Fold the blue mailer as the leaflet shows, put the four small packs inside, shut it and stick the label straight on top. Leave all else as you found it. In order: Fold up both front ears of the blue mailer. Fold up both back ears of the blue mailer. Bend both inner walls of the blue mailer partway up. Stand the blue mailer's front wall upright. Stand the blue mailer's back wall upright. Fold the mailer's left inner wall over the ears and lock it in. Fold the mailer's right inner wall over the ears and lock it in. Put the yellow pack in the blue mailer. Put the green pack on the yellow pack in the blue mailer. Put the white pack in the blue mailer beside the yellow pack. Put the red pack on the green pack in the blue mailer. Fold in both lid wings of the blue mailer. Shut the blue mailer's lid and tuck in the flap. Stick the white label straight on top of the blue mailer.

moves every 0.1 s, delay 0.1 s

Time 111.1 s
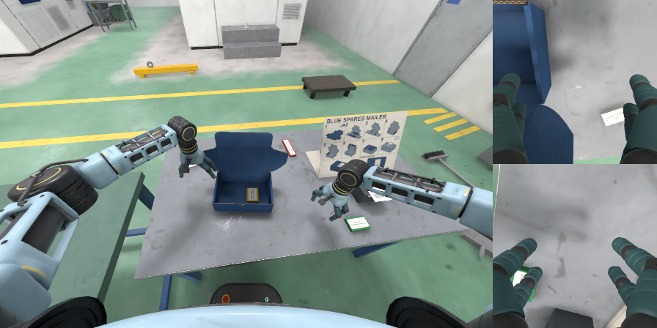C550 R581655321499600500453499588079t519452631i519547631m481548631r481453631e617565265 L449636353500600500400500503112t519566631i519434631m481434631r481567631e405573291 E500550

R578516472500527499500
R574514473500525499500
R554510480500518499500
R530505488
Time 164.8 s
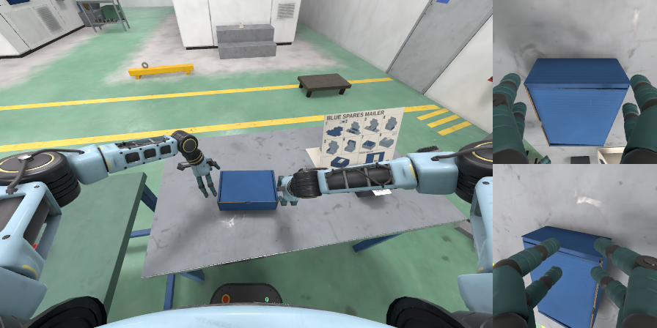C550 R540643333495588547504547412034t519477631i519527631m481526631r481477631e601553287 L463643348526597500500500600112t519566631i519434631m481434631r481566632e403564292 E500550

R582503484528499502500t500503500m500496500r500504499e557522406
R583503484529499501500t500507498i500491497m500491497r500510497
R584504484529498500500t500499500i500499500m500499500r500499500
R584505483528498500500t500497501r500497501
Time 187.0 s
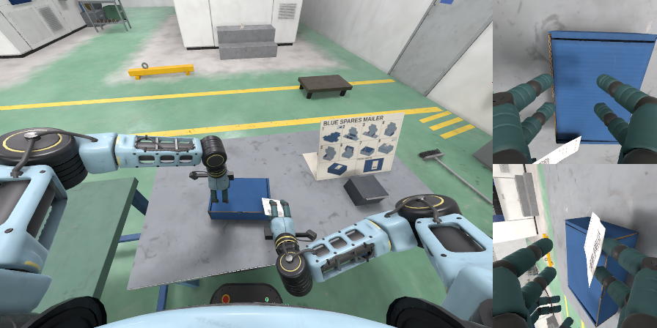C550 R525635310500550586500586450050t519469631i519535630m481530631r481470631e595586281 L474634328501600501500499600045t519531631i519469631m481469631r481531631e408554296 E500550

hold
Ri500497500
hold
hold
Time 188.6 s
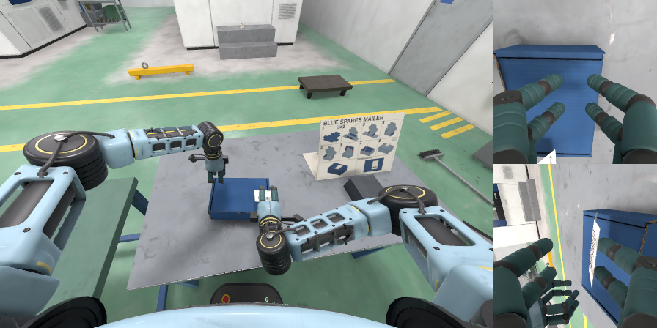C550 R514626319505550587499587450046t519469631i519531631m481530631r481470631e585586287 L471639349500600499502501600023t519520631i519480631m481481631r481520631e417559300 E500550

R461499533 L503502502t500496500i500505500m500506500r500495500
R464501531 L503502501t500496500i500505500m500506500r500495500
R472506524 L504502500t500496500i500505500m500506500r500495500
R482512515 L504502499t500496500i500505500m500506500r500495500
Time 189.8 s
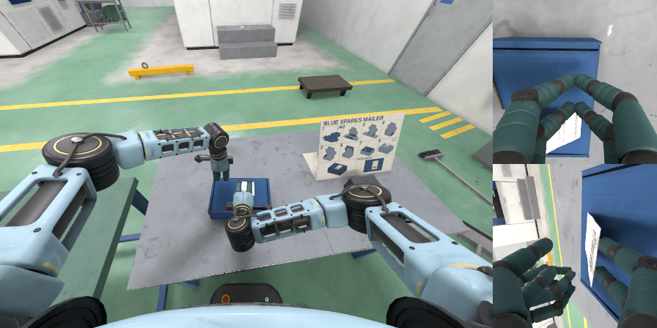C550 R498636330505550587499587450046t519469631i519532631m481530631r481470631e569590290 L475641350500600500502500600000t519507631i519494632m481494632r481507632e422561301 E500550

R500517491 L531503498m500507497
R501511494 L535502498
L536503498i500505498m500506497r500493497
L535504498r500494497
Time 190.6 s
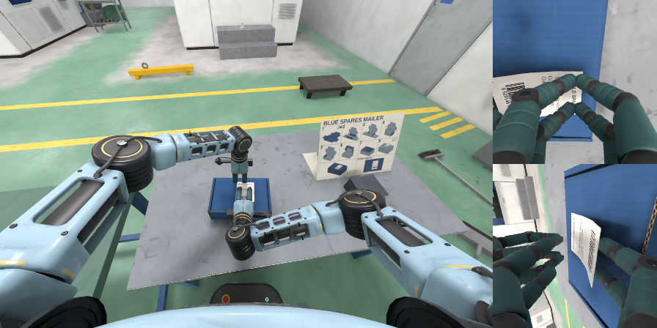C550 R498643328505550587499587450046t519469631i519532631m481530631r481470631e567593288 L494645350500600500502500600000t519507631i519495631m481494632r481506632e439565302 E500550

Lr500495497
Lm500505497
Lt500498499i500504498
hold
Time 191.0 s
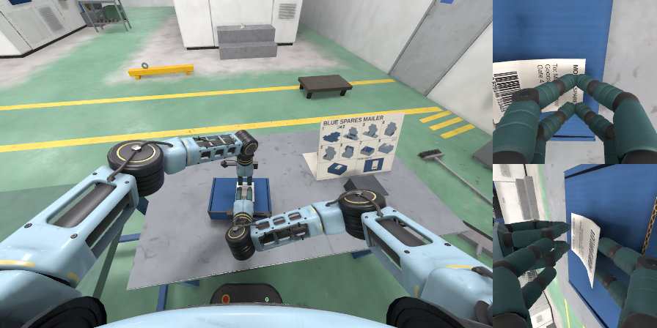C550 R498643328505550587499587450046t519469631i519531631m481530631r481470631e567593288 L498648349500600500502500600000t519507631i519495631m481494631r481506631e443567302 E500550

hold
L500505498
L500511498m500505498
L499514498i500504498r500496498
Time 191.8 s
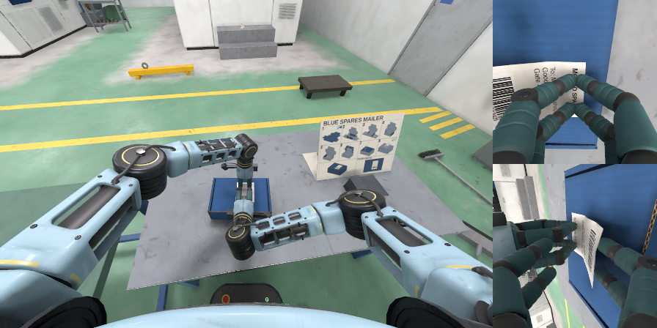C550 R498643328505550587499587450046t519469631i519531631m481530631r481470631e567593289 L498652350500600500502500600000t519507631i519495631m481494631r481506630e445569302 E500550

Lt500471480i500540464m500541463r500459464
Lt500471479i500541462m500542461r500458462
Ri500501500 Lm500541462
Ri500500501
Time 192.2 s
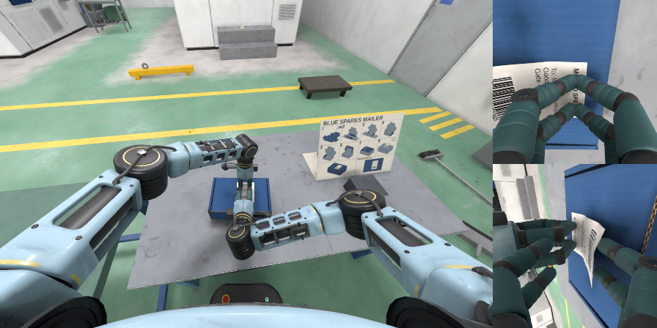C550 R498643328505550587499587450046t519469631i519531630m481530631r481470631e567593289 L498652350500600500502500600000t519505629i519496630m481496630r481505629e445569302 E500550

Lm500542462r500459463
R500500500499500500500 Lt500471480r500458463
R500501500497500500500i500499500
R500502499493500500500
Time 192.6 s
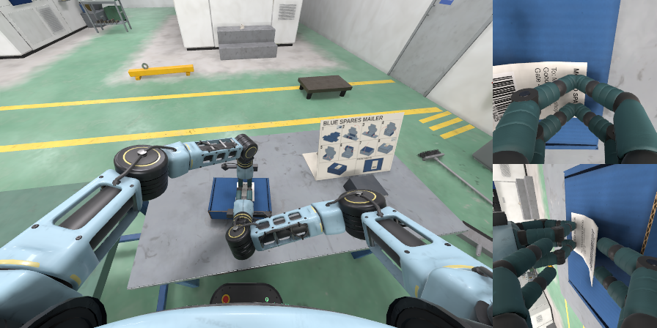C550 R498643328505550586499587450046t519469631i519531631m481530631r481470631e567593289 L498652350500600500502500600000t519505629i519496630m481496630r481504629e445569302 E500550

R500502498491500500500
R500502498490500500500 Lt500476485i500536471m500537470r500464471
R500502498492500500500 Lt500482489i500529479m500530478r500471479
R500501499 Lt500488493i500521486m500522486r500479486
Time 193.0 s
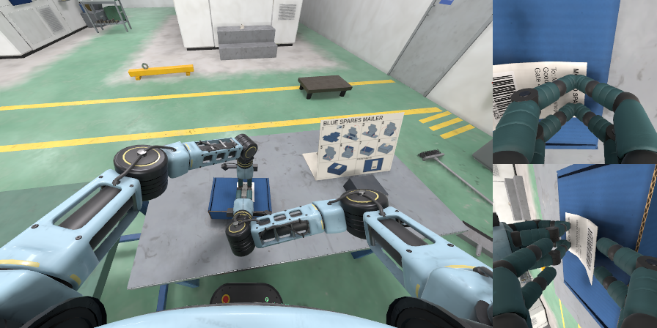C550 R498644328505557582499582443045t519469631i519531631m481530631r481470631e568593289 L498652350500600500502500600000t519505629i519496630m481495630r481504630e445569302 E500550

Lt500494497i500512493m500513493r500488493
Lt500501500i500502499m500503499r500498499
Lt500489494i500518489m500519488r500481489
Lt500478486i500533474m500534473r500466474
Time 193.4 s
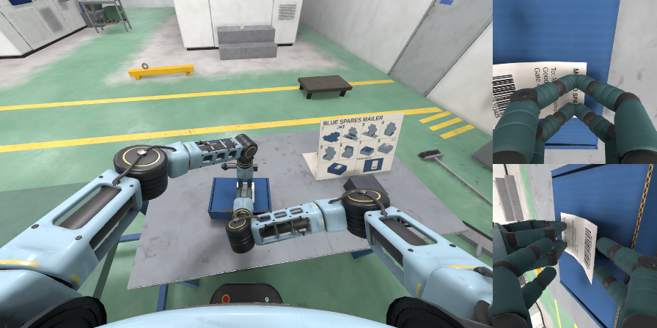C550 R498644327505560580499580440045t519469631i519531631m481530631r481470631e569592289 L498652350500600500502500600000t519507629i519495630m481495630r481505629e445569302 E500550

R500500499 Lt500501502i500499502m500499502r500501502
R500500496 Lm500499502r500501502
R500500491 Lt500501502i500499502
R500499487501500500500 Lt500498501m500501501r500499501
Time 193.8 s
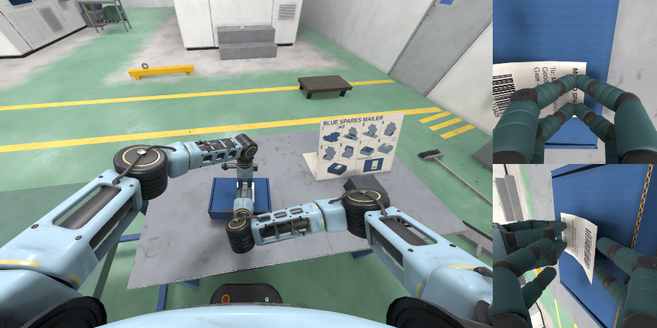C550 R498644327505560580499580440045t519469631i519531631m481530631r481470631e569593289 L498652350500600500502500600000t519507630i519495630m481494631r481506630e445569302 E500550

R500499483502500500500 Lt500492496i500514492m500514492r500487493
R500498479503500500500 Lt500480488i500531478m500531478r500470479
R499497476503500500500 Lt500471478i500542461m500542461r500459462
R499497481 Lt500471479m500542462r500459463
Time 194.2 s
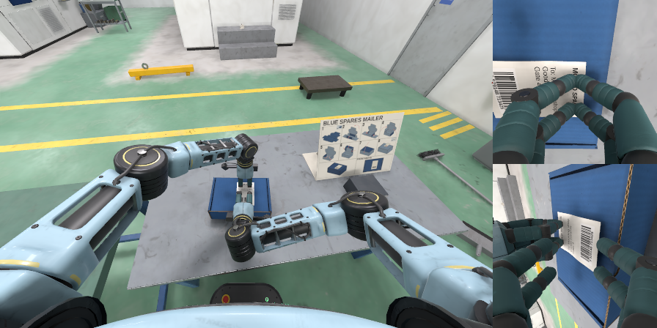C550 R498644322505559581499581441045t519469631i519531631m481530631r481470631e568594288 L498652350500600500502500600000t519506630i519496630m481495630r481505630e445569302 E500550

hold
R500499496
hold
hold
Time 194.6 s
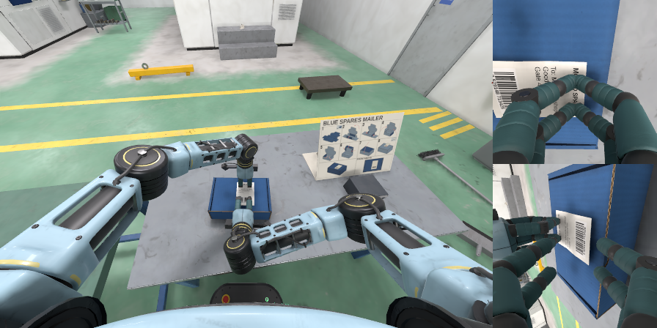C550 R497643317505557582499582443045t519469631i519531631m481530631r481470631e568595288 L498652350500600500502500600000t519505629i519496630m481495630r481504630e445569302 E500550

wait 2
Lt500475482i500538466m500538466r500462467
R500501501 Lt500480487i500532475m500532475r500469476
Lt500486491i500525483m500525483r500476483
Lt500492495i500516490m500516490r500485490
Lt500499498i500506496m500506496r500495496
Lt500496498i500508495m500509495r500492495
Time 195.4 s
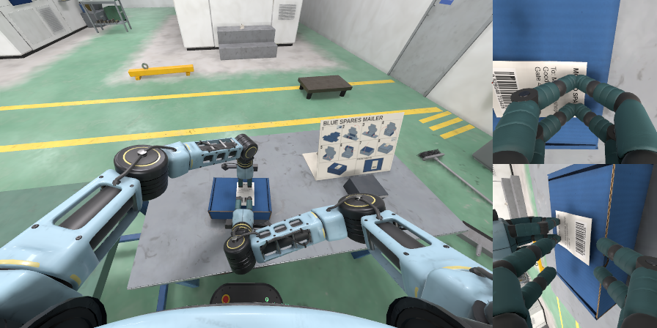C550 R497643318505557582499582443045t519469631i519531631m481530631r481470631e568595288 L498652350500600500502500600000t519507629i519496629m481495629r481505629e445569302 E500550

Lt500484491i500525483m500526483r500474483
Lt500473482i500538467m500538467r500462468
R504498495502500501500 L499502499t500472481i500539464m500539464r500460465
R511495486505499501500 L499497500i500539465m500539465r500461466
R519492479507498501500 L499492494m500539465r500461466e494491503
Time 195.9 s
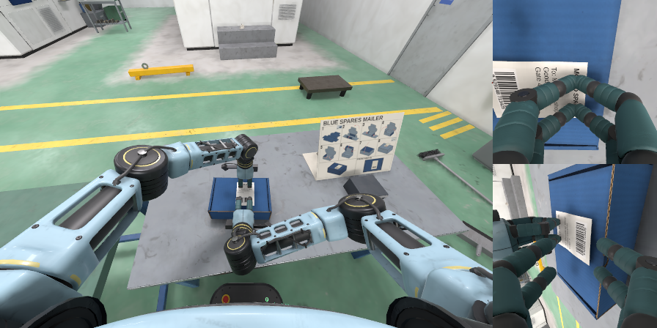C550 R498643317504557582499582443045t519469631i519531631m481530631r481470631e568595287 L498652350500600500502500600000t519506628i519497629m481496629r481505628e445569302 E500550

R525490477507498501500 L499486483m500540465r500461466
R530490480506499501500 L499487472t500473482
R533490485e529489499 L499495465t500472481i500540464m500541464r500460465
R535490491 L499503469t500472482
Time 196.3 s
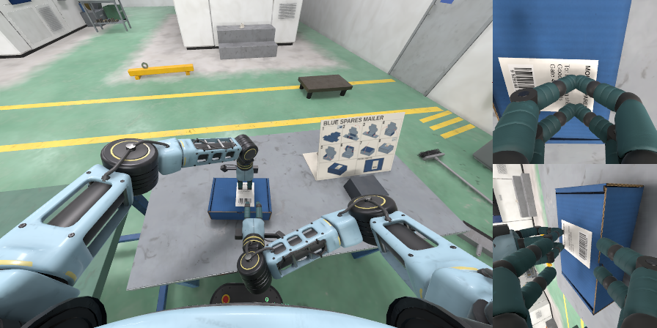C550 R506640310502551586499586449045t519469631i519531631m481530631r481470631e574595286 L498649344500600500502500600000t519505628i519496629m481496629r481505629e441566302 E500550

R537491495 L499508480t500475483i500537467m500538467r500463468
R539491496 L500511490t500481488i500531475m500532475r500469476
R539491496 L500511496t500486492i500524483m500524483r500477484
R532492496 L500509498t500493496i500515491m500515490r500485491
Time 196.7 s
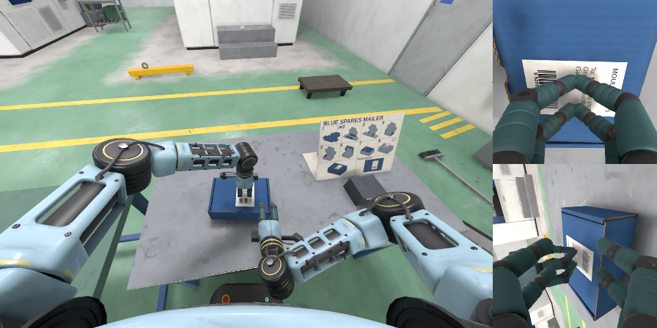C550 R518637308502550587499587450045t519469631i519531631m481530631r481470631e584590285 L498652338500600500502500600000t519505628i519496629m481495630r481505629e437566302 E500550

R520495497 Lt500499499i500506497m500506496r500495497
Lt500503501i500499500m500499500r500501500
Lt500496498i500508496m500509496r500492496
L499502499t500483491i500525483m500526483r500475483
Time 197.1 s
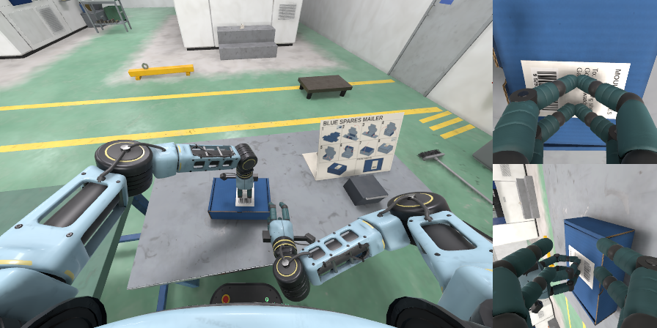C550 R524635308502550587498587450045t519469631i519531631m481530631r481470631e592586283 L498652339500600500502500600000t519508629i519496629m481494629r481506629e437567303 E500550

L499497499t500473482i500538466m500539466r500462467
L499491494t500472481i500538464m500540464r500461465
L499485484i500538465m500539465r500461466
L499486474i500539465m500539465
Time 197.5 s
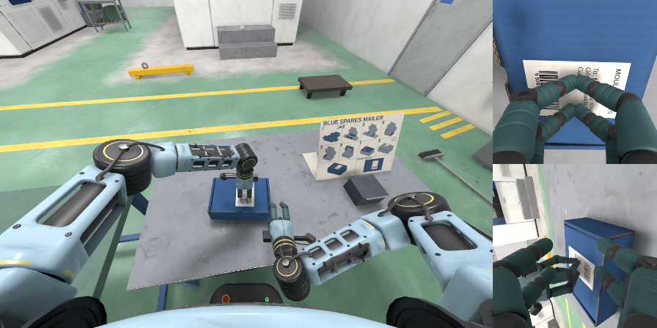C550 R524635308502550587498587450045t519469631i519531631m481530631r481470631e592586282 L498651337500600500502500600000t519506628i519497629m481496629r481505628e436566302 E500550

L499494468t500473482
R500499498 L499504472m500540465r500461466e493497500
L499509482i500539464
L500511491t500472482i500540464m500541464r500460466
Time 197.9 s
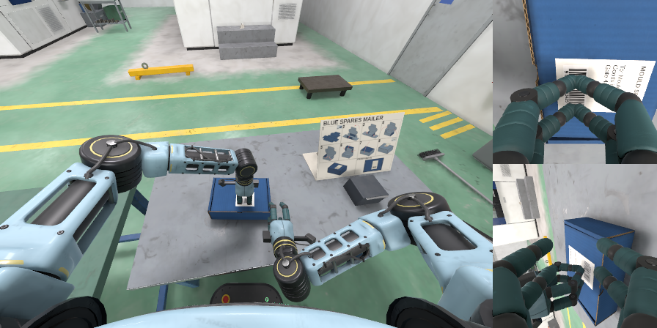C550 R524635308502550587499587450045t519469631i519531631m481530631r481470631e592586283 L497650329500600501502499600000t519505628i519497629m481495629r481504629e432564303 E500550

L500511496t500477486i500535472m500535472r500466473
L499509498t500483491i500528480m500528480r500473481
L499506499t500489494i500520487m500520487r500481488
Lt500495498i500511494m500511494r500490494
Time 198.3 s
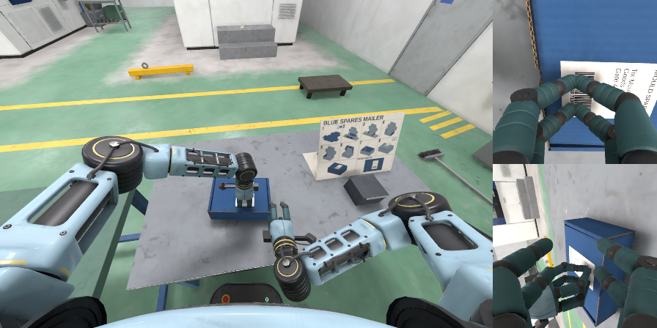C550 R524635308502550587498587450045t519469631i519531631m481530631r481470631e592586283 L497652328500600500502500600000t519506629i519496629m481495630r481505629e433564302 E500550

Lt500502500i500501499m500501499r500500499
Lt500499500i500504498m500505498r500496498
Lt500486492i500523485m500523485r500477486
L499500500t500475484i500536470m500536470r500464471
Lt500472481i500539464m500540464r500460465
hold
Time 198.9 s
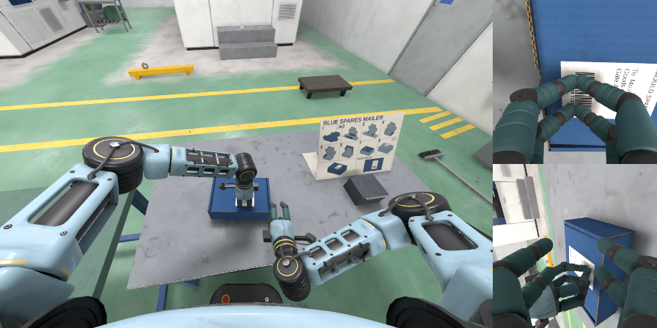C550 R524635308502550587498587450045t519469631i519531631m481530631r481470631e592586283 L497652328500600500502500600000t519506628i519497629m481495629r481505628e433565303 E500550

hold
Lt500473482i500539465
L500501499t500474482i500537466m500538466r500463467
L500504498t500480487i500532475m500532475r500469476
L500505498t500485492i500524483m500525483r500476484
L500506498t500492496i500516490m500517490r500484491
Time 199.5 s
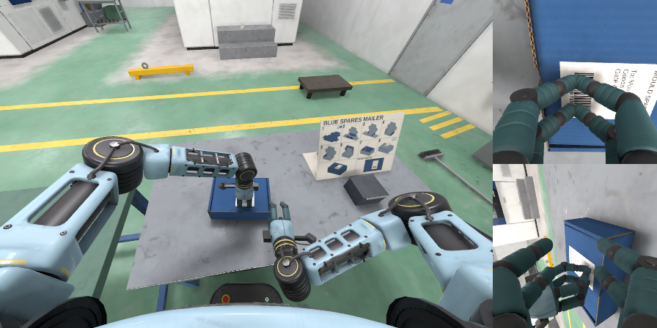C550 R524635308502550587498587450045t519469631i519531631m481530631r481470631e592586283 L497652328500600500502500600000t519506628i519497629m481495629r481504628e433565302 E500550

Lt500498499i500507496m500507496r500494496
Lt500490495i500517490m500518490r500483490
Lt500479487i500532475m500533475r500468476
Lt500473481i500538465m500539465r500461466
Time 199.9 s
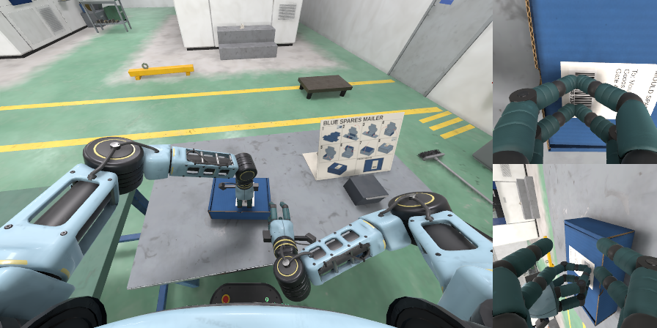C550 R524635308502550587499587450045t519469631i519531631m481530631r481470631e592586283 L498652328500600500502500600000t519507628i519496629m481495629r481505628e433565303 E500550

Lt500473481i500538465m500539465
L500505500t500473482i500538465
Lm500539465r500461466
Lt500473482i500539465
Lm500540465
Lt500473482
Lt500472482r500460466
Lt500474484i500537468m500538468r500463469
L500503500t500478486i500533472m500534472r500467473
L500495499t500492494i500518487m500519487r500483487
L499485499t500515501i500488500m500490500r500512500
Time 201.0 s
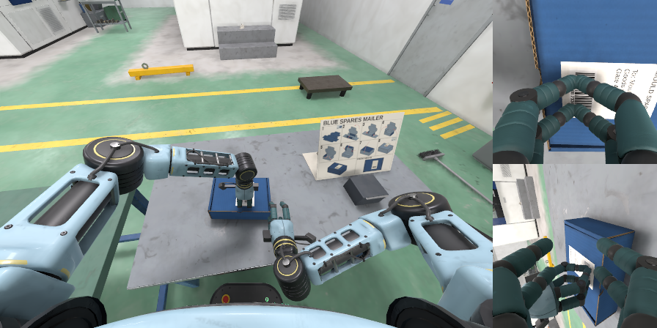C550 R524635308502550587499587450045t519469631i519531631m481530631r481470631e593586283 L498652328500600500502500600000t519506628i519497629m481495629r481504629e433565303 E500550

L495469499t500528502i500470502m500472502r500529502
L486459498t500526503i500469503m500471503r500529503
L469461496t500516502i500478502m500478502r500521502e468476497
L454469496t500505501m500491501r500509501e457478492
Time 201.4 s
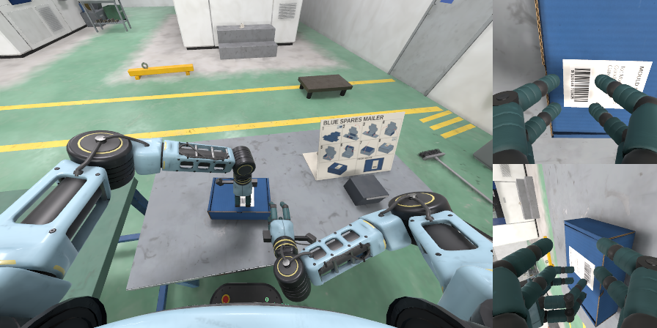C550 R524635307502550587498587450045t519469631i519531631m481530631r481470631e592586282 L495643327500600500502500600043t519531631i519472631m481472631r481528631e429561302 E500550

L443475496t500500501i500497500r500502500e448479486
L437479496t500499500i500500501e445482481
L435480495t500498500m500501500r500499500
L441482495i500501500
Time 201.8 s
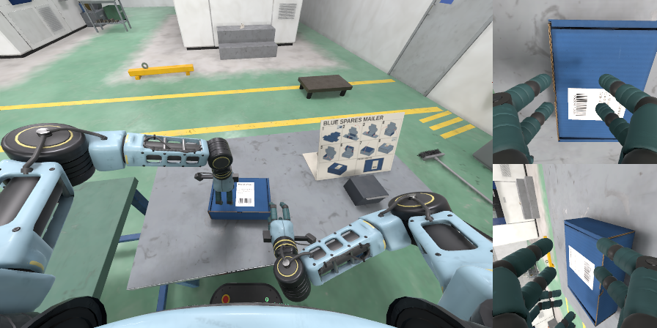C550 R524635308502550587499587450045t519469631i519531631m481530631r481470631e593586282 L478636327500600501502499600049t519533631i519467631m481467632r481533631e414554299 E500550

L459487496
L478493497i500501500r500499500
Lm500501500
Lt500499500i500501500m500502500r500499500
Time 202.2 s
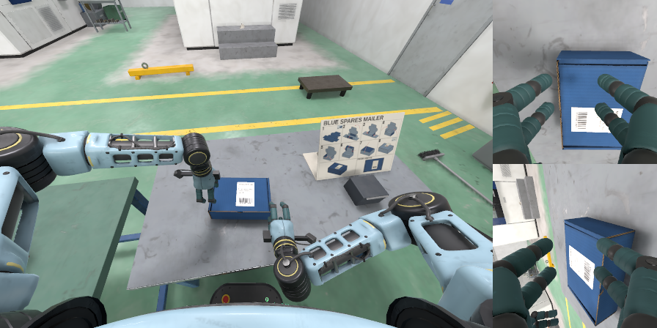C550 R524635308502550587499587450045t519469631i519531631m481530631r481470631e593586283 L466631326500600500502500600047t519532631i519468631m481468631r481532631e402551293 E500550

Lr500499500
hold
hold
hold
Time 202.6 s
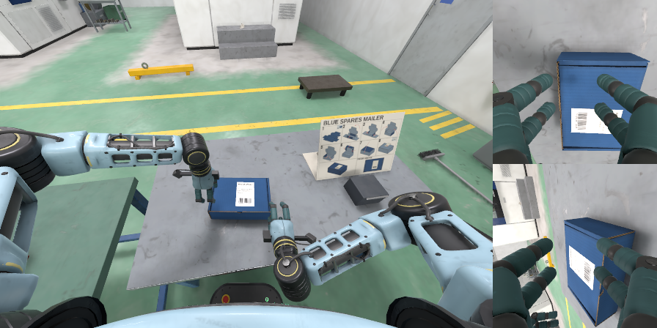C550 R524635308502550587499587450045t519469631i519531631m481530631r481470631e593586283 L465631326500600500502500600046t519531631i519469631m481469632r481531631e401551292 E500550

hold
hold
hold
hold
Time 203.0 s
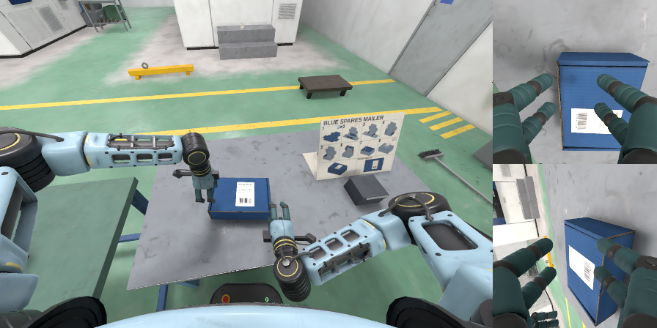C550 R524635308502550587499587450045t519469631i519531631m481530631r481470631e593586283 L465631326500600500502500600046t519531631i519469631m481469632r481531631e401551292 E500550

hold
hold
hold
hold
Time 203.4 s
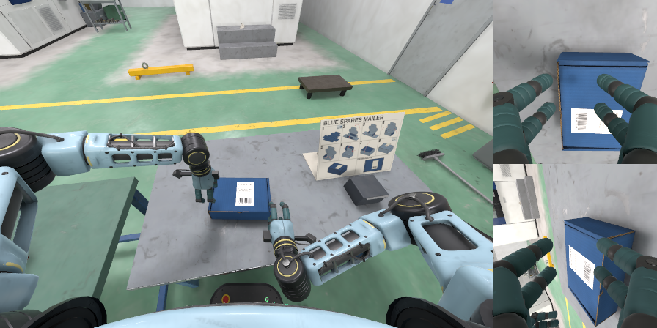C550 R524635308502550587499587450045t519469631i519531631m481530631r481470631e593586283 L465631326500600500502500600046t519531631i519469631m481469632r481531631e401551292 E500550

done
